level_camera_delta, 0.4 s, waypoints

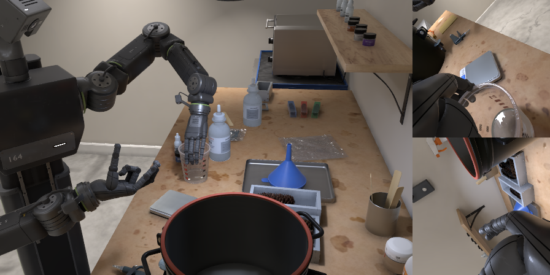R -161 411 744, 47 -78 40, 81 57 15, 79, tips 12 -7 104, 20 86 106, 6 85 105, -9 34 55, -18 32 50. L -57 580 1074, 3 99 10, 24 -10 96, 81, tips 13 19 100, 18 -93 102, 3 -87 105, -10 -87 102, -23 -86 87. Camera 1575, -1 44 90, 100 3 0

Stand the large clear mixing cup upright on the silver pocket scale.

R501500500500500500501t500500500i500500500m500500500r500500500l501500500 L501501500500500500486t500471507i500512504m500502500r500503500l500503501
